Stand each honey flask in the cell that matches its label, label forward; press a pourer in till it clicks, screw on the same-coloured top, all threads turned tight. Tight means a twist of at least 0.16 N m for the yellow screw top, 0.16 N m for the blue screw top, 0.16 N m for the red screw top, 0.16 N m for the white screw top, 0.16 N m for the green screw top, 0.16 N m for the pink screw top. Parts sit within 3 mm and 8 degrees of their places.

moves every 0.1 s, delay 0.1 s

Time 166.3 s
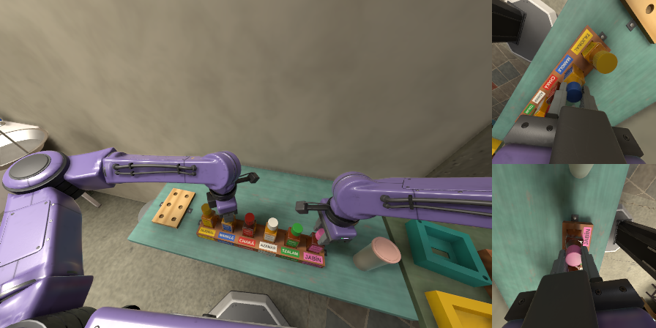C546 R554623296500600500502500400028e606521250 L485622313500600501473499596029e401564303 E505546

hold
hold
R500499499500499500500 L500499500
R500491499500496500500 L500492500
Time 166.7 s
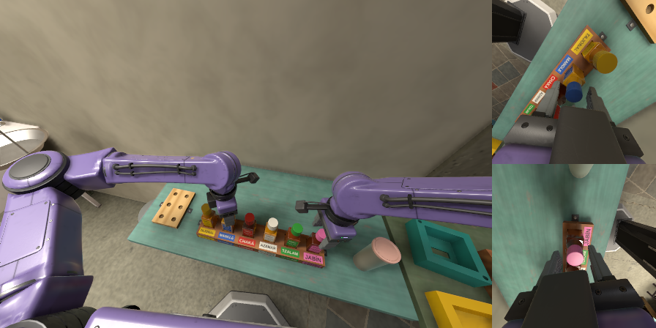C546 R554623296500600500501500400053e606521250 L485622313500600501473499596054e401564303 E505546

R500482500500492500500 L501482499499501500500
R500472500500487500500 L501468498
R500466499500483500500e513506482 L500458496
R501464494500481500500e521515481 L499460486
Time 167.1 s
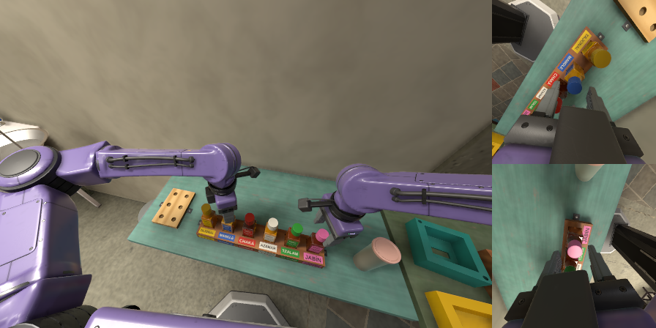C546 R554615296500600500513500401053e607521246 L485614312500600500474500596054e402560302 E505546

R503466488500481500500e529526483 L498469475
R504474484500484500500e530531487 L498480472
R505482483500488500500e526530491 L498487475
R503491489e515519495 L498494485
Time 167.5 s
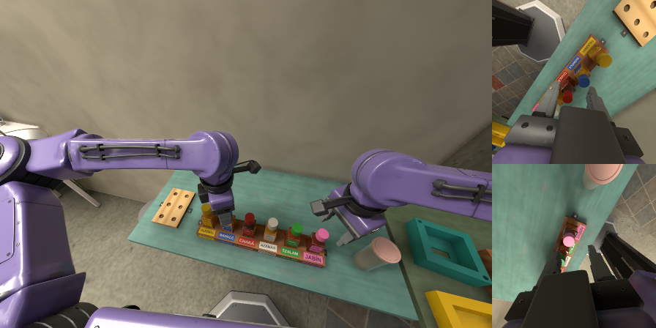C546 R555603292500600501536501407053e617529240 L484603304500600500474500596054e400552299 E505546

R502497495 L499498493
R500500499
hold
hold
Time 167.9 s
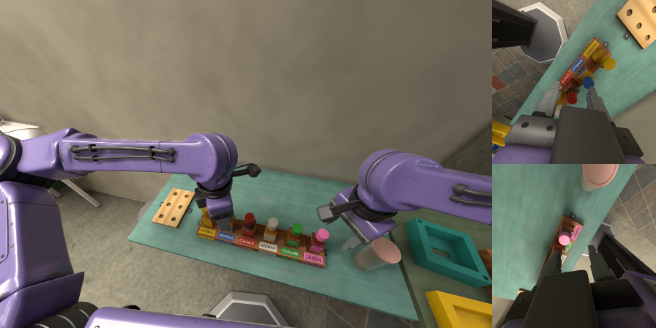C546 R556602290500600501539500408053e621534238 L484602301500600500474500596054e400550298 E505546

hold
hold
hold
hold
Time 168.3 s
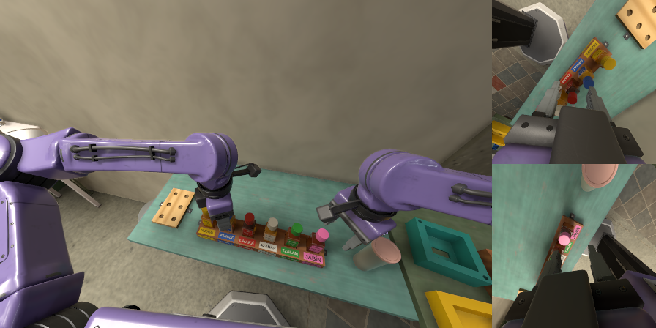C546 R556602290500600500539500408053e621534238 L484602301500600500474500596054e400550298 E505546

hold
hold
hold
hold
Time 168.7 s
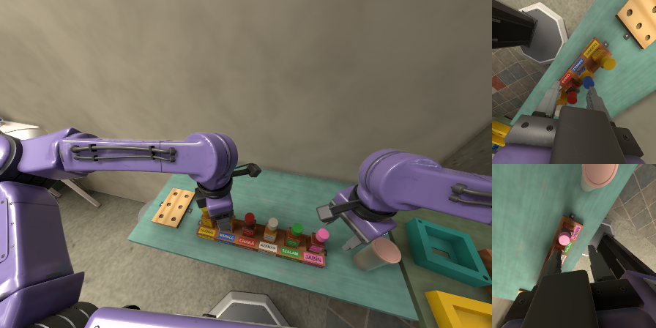C546 R556602290500600500539500408053e621534238 L484602301500600500474500596054e400550298 E505546

done
